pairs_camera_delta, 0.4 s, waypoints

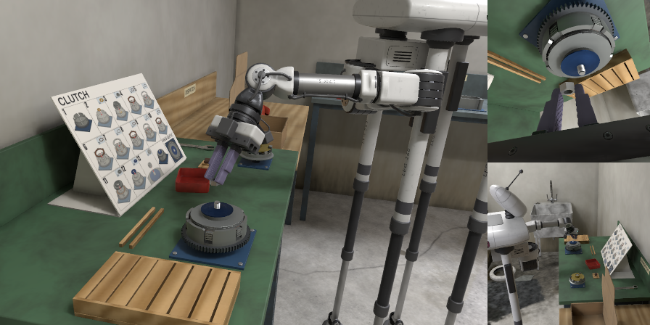R -58 28 825, -42 89 -16, 78 27 -56, 18. Base. Camera 424, 6 -94 -35

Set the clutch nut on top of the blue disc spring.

position x=+6 y=+25 z=-22 rotation rx=-0.6 ry=+0.4 rz=+0.2 grip=-18 | base forward=+0 left=+0 turn_left=+0.0
